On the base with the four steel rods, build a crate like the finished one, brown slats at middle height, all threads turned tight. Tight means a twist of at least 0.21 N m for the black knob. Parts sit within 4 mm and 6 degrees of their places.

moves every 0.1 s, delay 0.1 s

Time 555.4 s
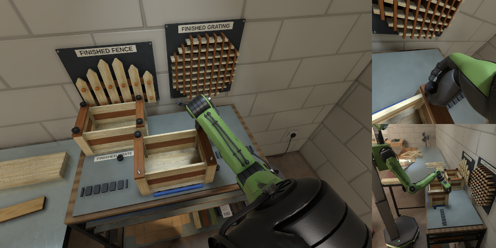C547 R518653389488599505555503583034t513520624i525571626m505569624r490542557e552627308 E465547

R498500500498485492500r500499506
R498500500498485491500t500501500r500500505
R498500501498484491500i499500500
R498500501498485491500t500505500i499496500m500497500
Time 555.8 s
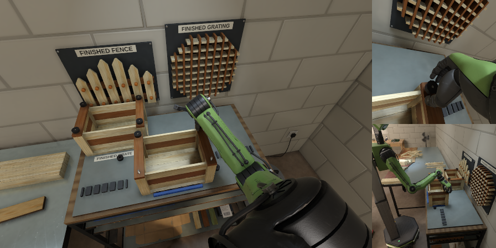C547 R518653389500600500535500594041t515518624i524575625m506574625r490540565e551627308 E465547

R498500500498485492500t500505500i500495500m500496500
R498500499499485492500t500505500i500495500
R498500499499485492500t500504500i500495500m500496501
R498500499500486492500t500504500i500495500m500496501
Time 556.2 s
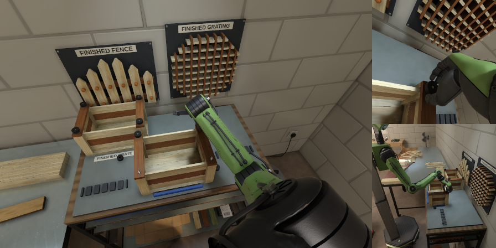C547 R518653389513599500512499599032t515523624i524570625m506571625r490541566e551627308 E465547

R499500500500489494500t500504500i500495500m500496500
R499500500500494496500t500499500i500495500m500494500
Ri500500499m500495500
R500501500500499499500m500495500
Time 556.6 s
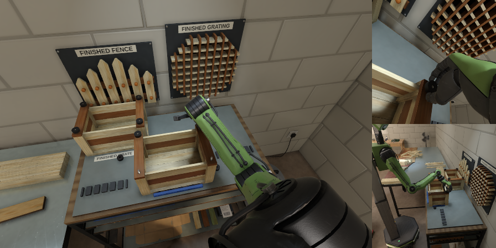C547 R518653390521598502499499600026t515524625i524566626m506565626r490541566e551627308 E465547

Rt501516496i499491498m500494497r500500499
R500500499500500500500t503529491i498485496m500489494r500500497
R500499499500503502500
R500499500500506504500t503529490i497484495m499487494r500500497
